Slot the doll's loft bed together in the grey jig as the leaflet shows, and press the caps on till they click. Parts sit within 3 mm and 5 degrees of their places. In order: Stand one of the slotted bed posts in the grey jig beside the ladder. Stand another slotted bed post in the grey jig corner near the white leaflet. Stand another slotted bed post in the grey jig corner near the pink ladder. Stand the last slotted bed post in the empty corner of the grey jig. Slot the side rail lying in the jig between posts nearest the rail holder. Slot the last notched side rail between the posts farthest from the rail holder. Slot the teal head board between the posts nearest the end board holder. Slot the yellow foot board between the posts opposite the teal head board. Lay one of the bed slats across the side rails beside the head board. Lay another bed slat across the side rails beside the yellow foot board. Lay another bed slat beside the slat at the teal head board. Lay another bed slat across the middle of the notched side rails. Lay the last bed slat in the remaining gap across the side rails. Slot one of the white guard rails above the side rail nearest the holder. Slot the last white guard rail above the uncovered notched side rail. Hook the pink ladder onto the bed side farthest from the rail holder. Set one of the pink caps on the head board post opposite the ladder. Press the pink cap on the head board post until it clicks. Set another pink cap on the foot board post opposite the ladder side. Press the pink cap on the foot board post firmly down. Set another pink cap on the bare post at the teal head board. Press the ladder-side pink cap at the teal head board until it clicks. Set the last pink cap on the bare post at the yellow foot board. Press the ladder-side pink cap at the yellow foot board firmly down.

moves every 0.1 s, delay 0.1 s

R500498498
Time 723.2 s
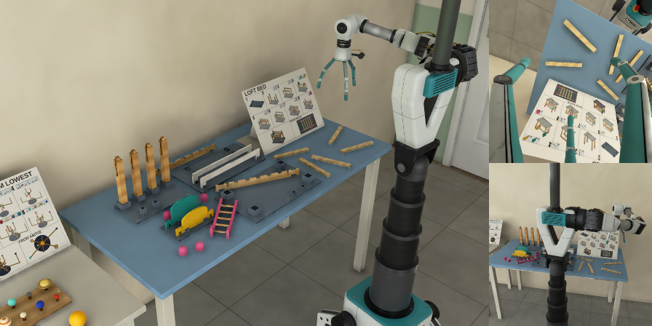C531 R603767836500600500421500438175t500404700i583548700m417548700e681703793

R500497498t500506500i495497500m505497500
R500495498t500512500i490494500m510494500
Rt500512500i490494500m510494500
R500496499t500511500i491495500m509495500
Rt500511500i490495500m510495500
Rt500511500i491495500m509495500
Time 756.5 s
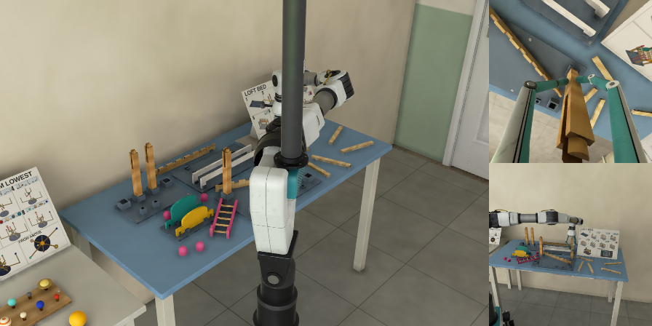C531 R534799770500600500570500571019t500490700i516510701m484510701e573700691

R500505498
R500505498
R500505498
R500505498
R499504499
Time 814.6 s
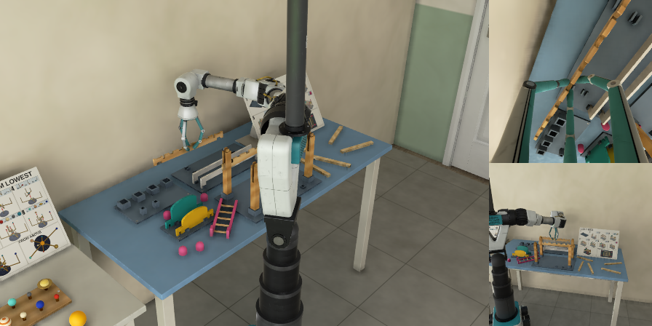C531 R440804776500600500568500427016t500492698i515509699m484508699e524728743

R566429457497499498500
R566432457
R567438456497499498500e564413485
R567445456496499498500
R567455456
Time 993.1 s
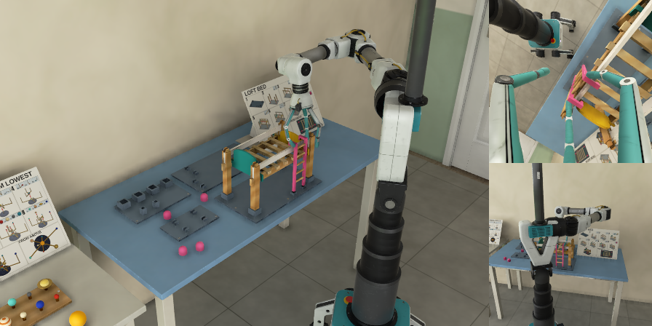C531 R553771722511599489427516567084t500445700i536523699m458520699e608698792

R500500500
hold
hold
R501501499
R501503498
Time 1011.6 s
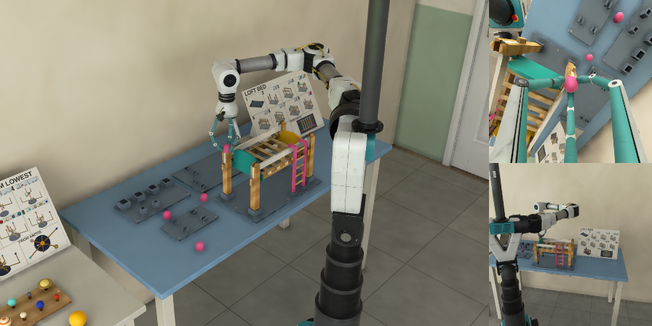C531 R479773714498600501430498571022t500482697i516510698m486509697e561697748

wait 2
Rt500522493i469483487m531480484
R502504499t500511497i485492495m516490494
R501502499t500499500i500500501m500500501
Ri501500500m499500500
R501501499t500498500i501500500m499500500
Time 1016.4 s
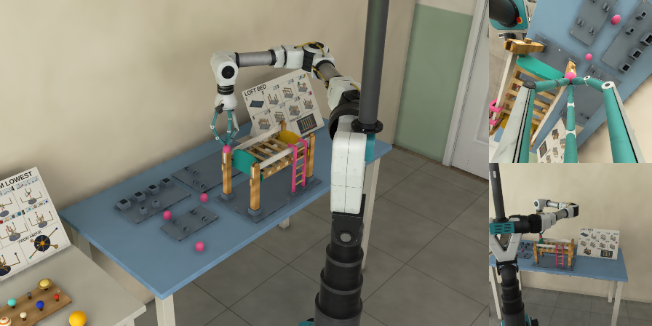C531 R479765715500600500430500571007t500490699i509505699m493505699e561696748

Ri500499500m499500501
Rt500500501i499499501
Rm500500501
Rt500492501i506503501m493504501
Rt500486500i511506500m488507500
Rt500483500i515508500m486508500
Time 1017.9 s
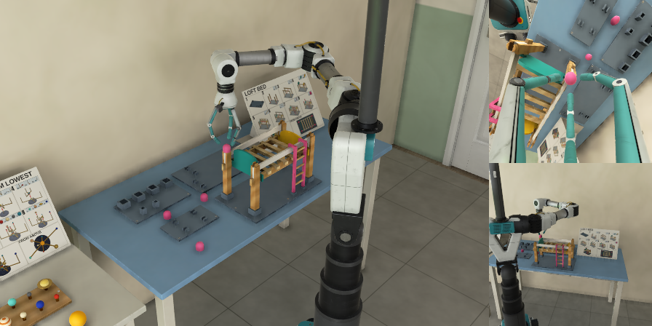C531 R479764714500600500430500571046t500470700i525515700m474515699e561695748

R496489483500496500500
R493485472500493500500
R489490459500490500500
R485502448500487500500
R483521439500485500500
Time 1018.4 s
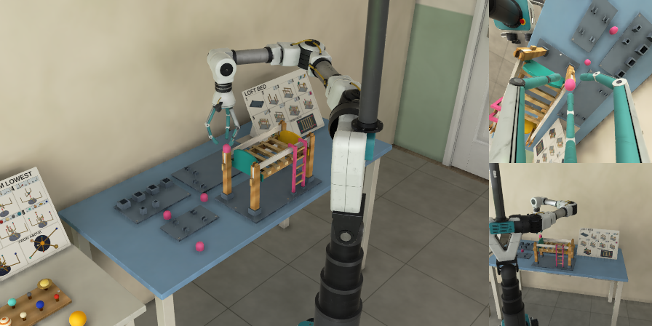C531 R477760707500600500425500566046t500470700i525515700m474515699e556692746

R481538433500484500500e452508481
R481553430500483500500e448513477
R480562429500483501500
R481568429500483501500
R481569429499482501500
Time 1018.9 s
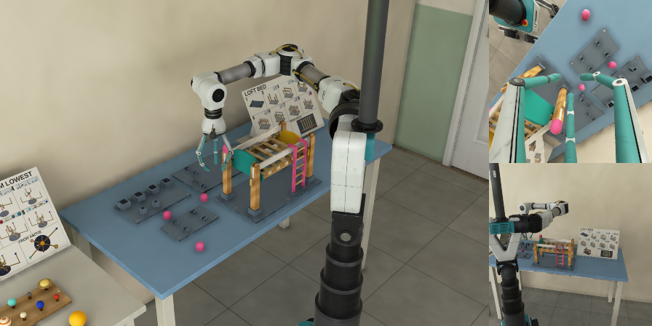C531 R469776680501600501412500548046t500470700i525515700m474515699e534695738

R482569430499482501500
R482566432499483501500e451533456
R484560437499485501500
R486552445500487501500
R489542455500489501500
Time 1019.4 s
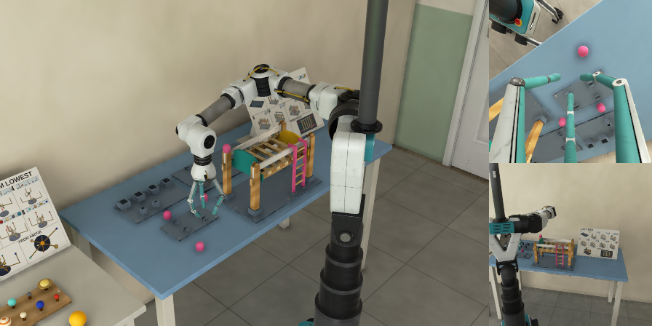C531 R460804653501600501403501525046t500470700i525515700m474515699e512708720

R492533466500492501500
R494523476499494501500
R496514485
R498507491
R500503495500499500500
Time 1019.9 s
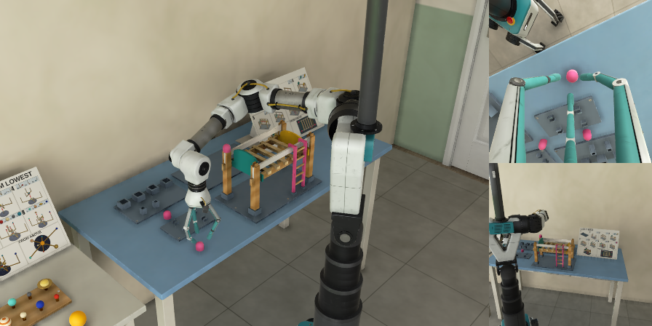C531 R456818639500600500401500513046t500470700i525515700m474515699e503717708

hold
hold
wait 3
R501499500
hold
hold
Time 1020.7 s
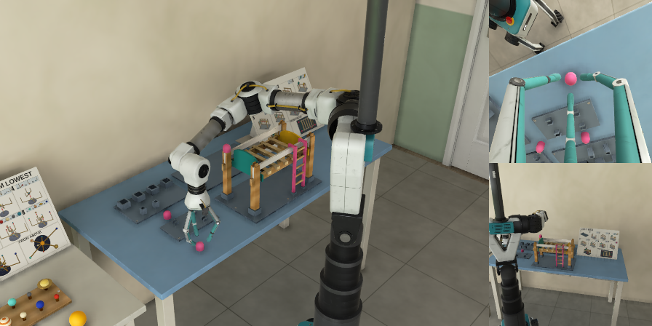C531 R456819638501600500401501512046t500470700i525515700m474515699e503717707

hold
hold
R500501499
R500505499
R500512499
R501517499
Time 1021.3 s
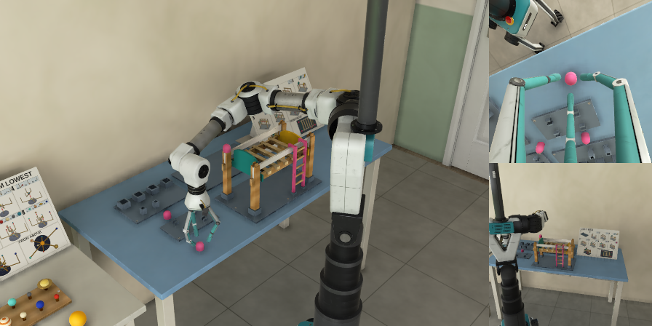C531 R456820638501600500401501512046t500470700i525515700m474515699e503718707

R501517499500500501500
R500514499
R500510499
R501506499
hold
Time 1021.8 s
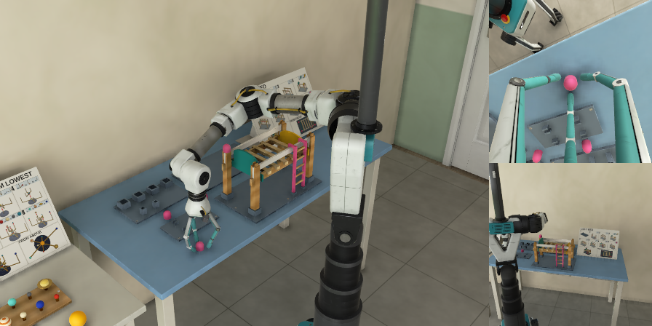C531 R456827638500600500401500512046t500470700i525515700m474515699e503721706

hold
hold
Rt500503500i498498500m502499500
Rt500509500i493496500m507496500
Rt500501500i498499500m502499500
Rt500506498i492496498m508495498
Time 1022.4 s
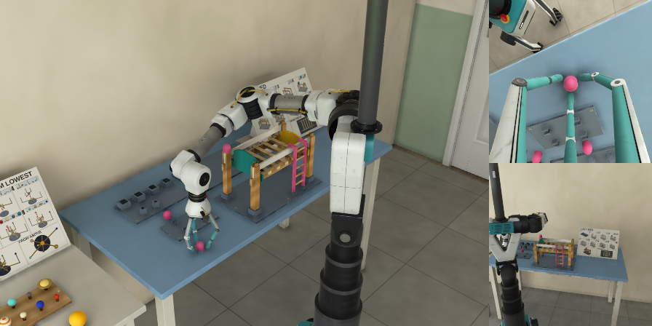C531 R456827638500600500401500512036t500476700i521512700m479512699e503722706

Rt500503500i498499500m502499500
Ri496498500m504498500
Rt500503501i498499501m502499501
Rt500503499i496497499m504498499
Rt500509497i488493496m512493496
Rt500515494i481489492m519489492
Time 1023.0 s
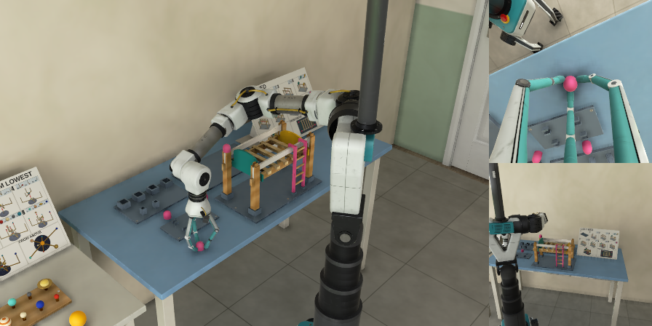C531 R456827638500600500401500512027t500480700i517510700m482510699e503722706

Rt500515495i480489492m520488492
hold
Rt500513496
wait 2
R500495499t500518494i475486489m525485489
R501489500i474485489m526485489
R503478503500501500500t500519494
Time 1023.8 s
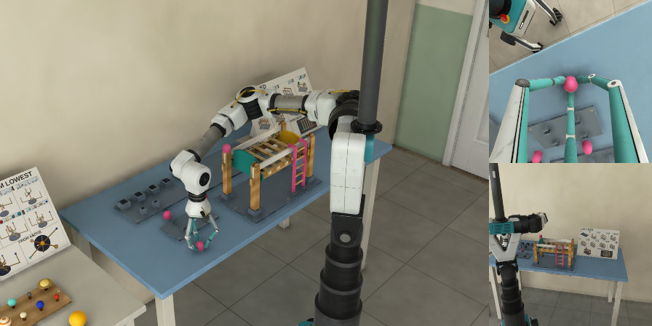C531 R456827638500600500401500512023t500482698i515509699m484510699e503722706

R507468509500502500500
R513456520500504500500
R520447531501507500500
R527440544501509500500
R533436553501511499500t500517494i475486489m525485489e546462552
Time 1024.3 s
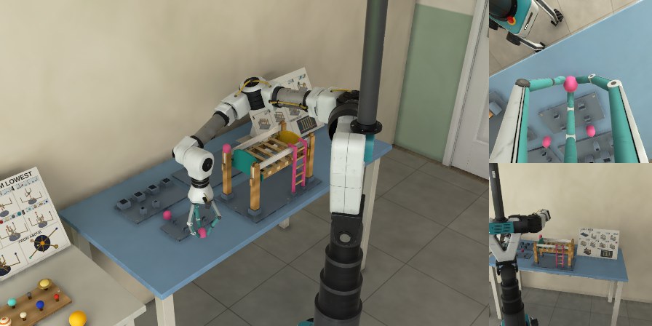C531 R459814644499600500401499516023t500482698i515509699m484510699e507714714

R538434561501513499500e557462555
R540432565501514499500e564466552
R542432567501514499500t500518494i474486489m526485489
R542433567501514499500
R542435567501514499500i473485488m527484488e577479536
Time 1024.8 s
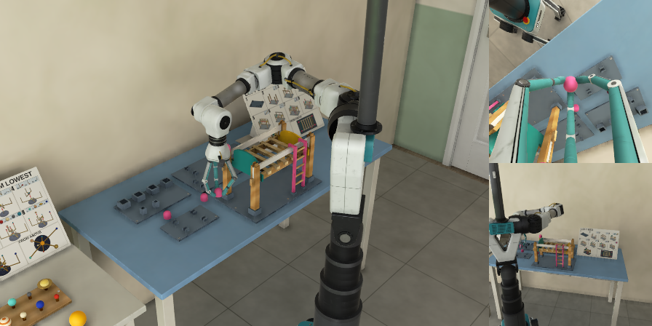C531 R474787669499600501406499533023t500482698i515509699m484510699e530699736

R542439567502514499500e579483531
R542445567502514499500
R542454568501514499500
R542464568501515499500
R542474568501515499500
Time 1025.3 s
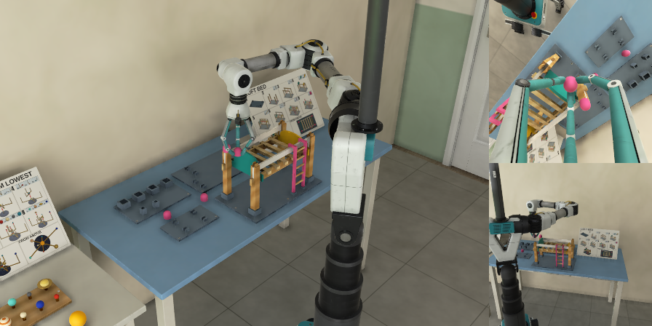C531 R491763697499600502414498552023t500482698i515509698m484509699e563693748

R542486568502515499500
R541495568502514500500
R541504568502514500500
R542510567502514500500
R542513568502514500500
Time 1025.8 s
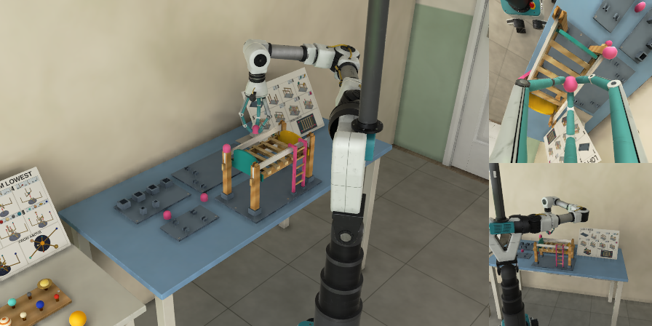C531 R508757726499600503427497568023t500482698i515509698m484509699e592700751

R542514567502514500500
R540514565501514500500
R538514561501513500500
R534512554502511500500
R530510546502510500500
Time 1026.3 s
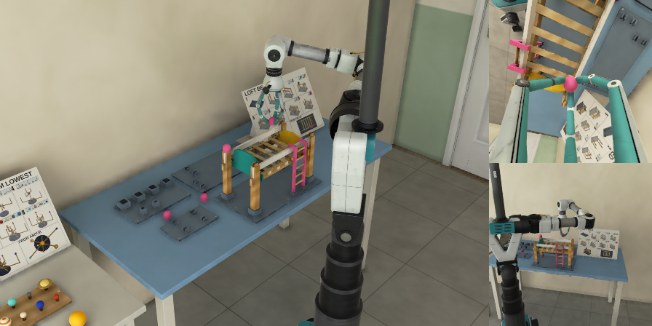C531 R525763754500600504442497581023t500482698i515509698m484509699e612706746

R523507536502508500500
R517505527501506500500
R511503517501504500500e505512496
R507501510
hold
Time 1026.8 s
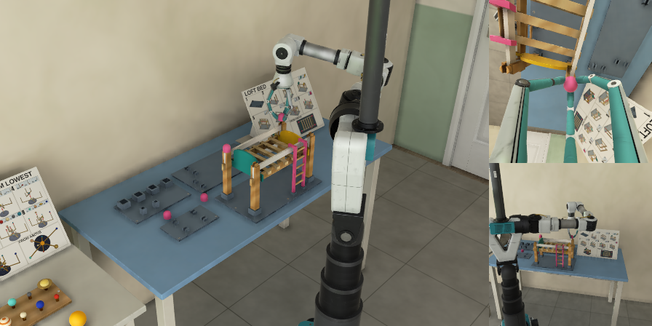C531 R534767769500600505451496587023t500482698i515509698m484509699e620708744

R502499501
hold
hold
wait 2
R501500499
R501501499
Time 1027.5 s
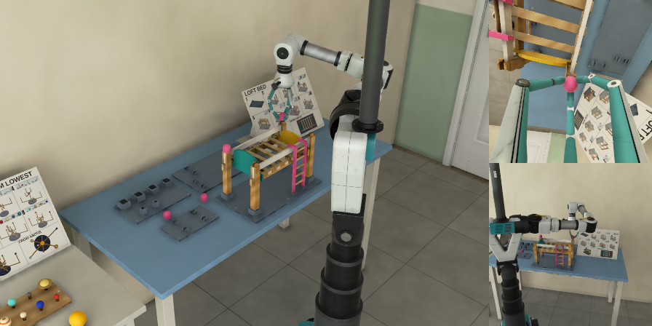C531 R535768771500600506452495588023t500482698i515509698m484509699e620710743

R501503499
R501504499
R501505499
R501506498t500517495i473486488m527485488
R501506498
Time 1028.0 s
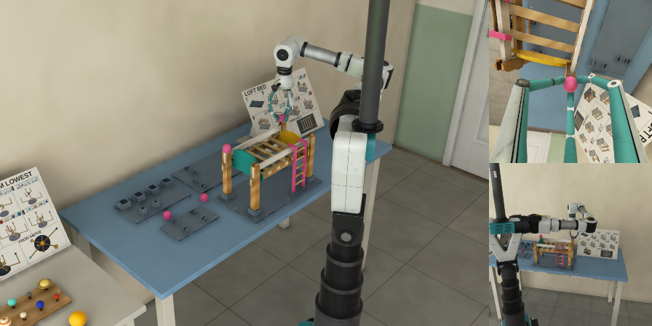C531 R535770771500600506452495588023t500482698i515509698m484509699e620710743

R501506498
R501506499
R501505499
hold
hold
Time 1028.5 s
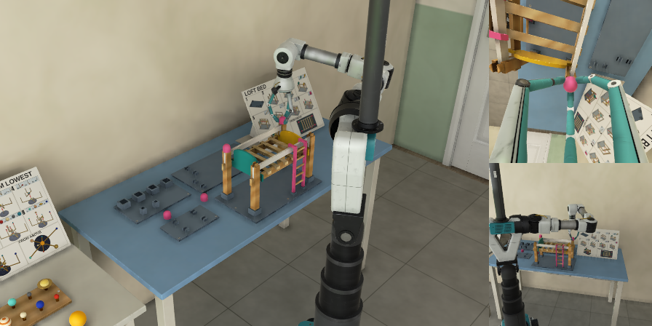C531 R535772771500600506452495588023t500482698i515509698m484509699e620710743

R501499499
hold
hold
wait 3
Rt500511497i483491494m518490493
Rt500503500i496498499m504498499
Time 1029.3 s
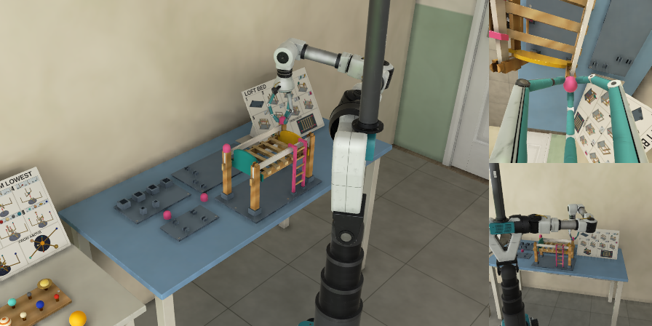C531 R535772771500600506452495588023t500482698i515509698m484509699e620710743

R500499499t500499500i501500500m499500500
Rt500499500i501501500m499501500
Rt500498500i501501500m499501500
Rt500498500i501501500m498501500
R501498498t500494500i505503500m496502500
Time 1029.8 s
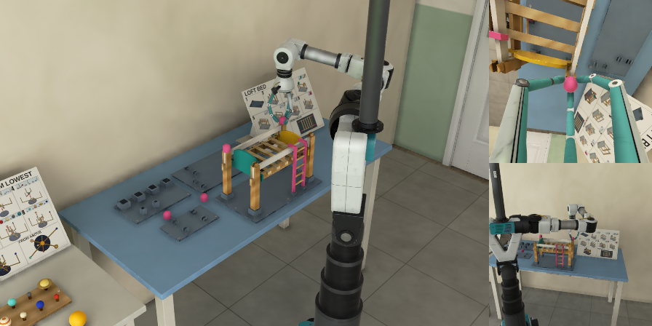C531 R535772771500600505452495588028t500480699i517511699m482511699e620710743

Rm496502500
Rt500496501i504502501m497502501
Ri502501501
Rm499501500
Ri501500500
R500497499m499500500
R501494499499500501500
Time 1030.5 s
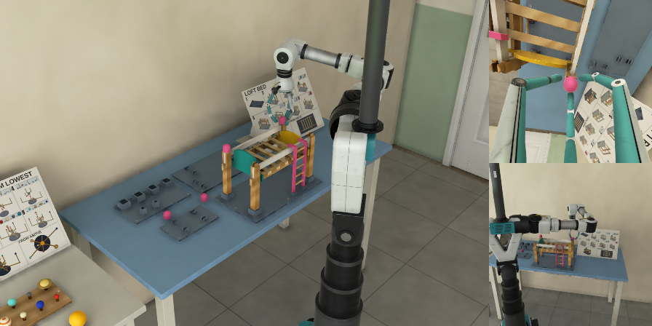C531 R535772771500600506452495588041t500473700i523514700m477514699e620710743

R501489499498500501500
R501483499497500500500
R501479499497500500500
R500480499497500500500
R501484499497500500500
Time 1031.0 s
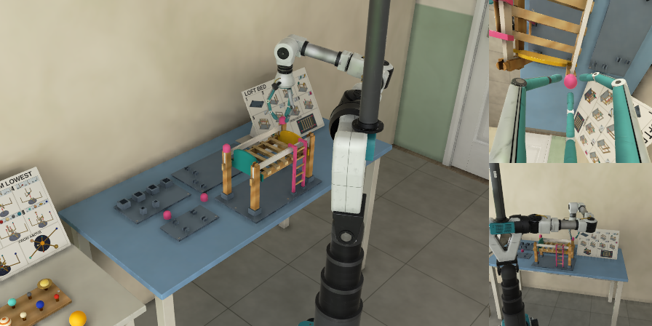C531 R535768771500600503452497588042t500473700i524514700m476514700e620710744

hold
hold
hold
hold
Rt500510501i490494501m510494501
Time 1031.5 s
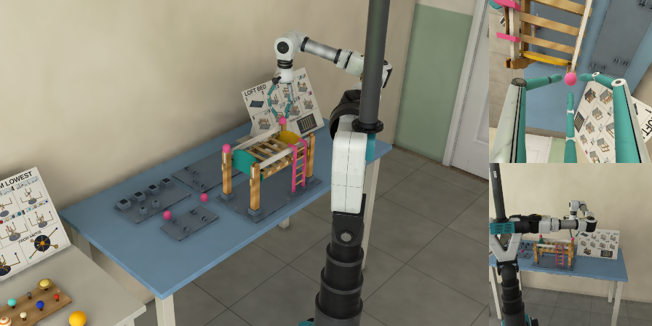C531 R535764771500600500452500588042t500473700i524514700m476514700e619709744

hold
Rt500512500i489493500m511494500
Rt500508499i493496499m507496499
hold
hold
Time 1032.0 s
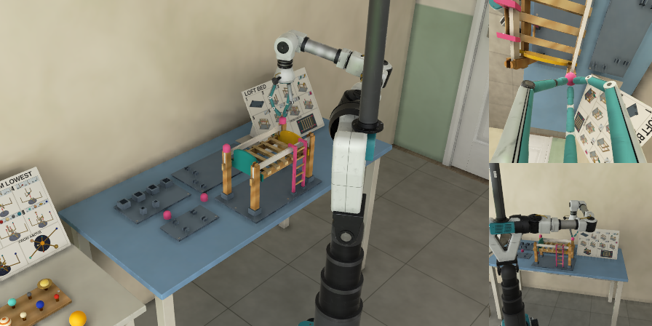C531 R535764771500600500452500588011t500488700i510506700m489506700e619709744

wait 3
R501502499
R501505499
R501508499
R501509498
R500509498
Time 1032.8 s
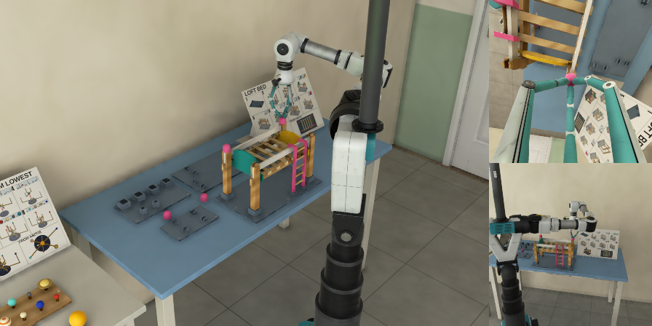C531 R535766771500600500452500588009t500489700i510506700m490506700e619709744

R501509498
R501511499m502500500
R501511500i499499501m504499500
R501511500i497498500m506498499
R501510500i494496500m509495499
